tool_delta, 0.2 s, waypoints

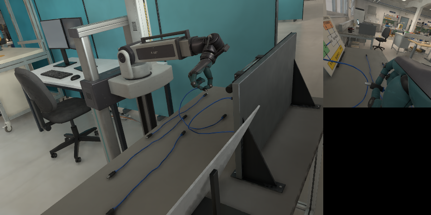R 106 396 962, 5 86 -50, -90 -18 -40, 0, tips 18 36 104, 21 57 104, 7 32 70, -8 28 64, -17 31 57. Base. Camera 592, -6 42 91, 99 15 0

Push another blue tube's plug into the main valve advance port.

R501437568511506470500t500506496i500491495m500500500r499500499l501500500 B500500500
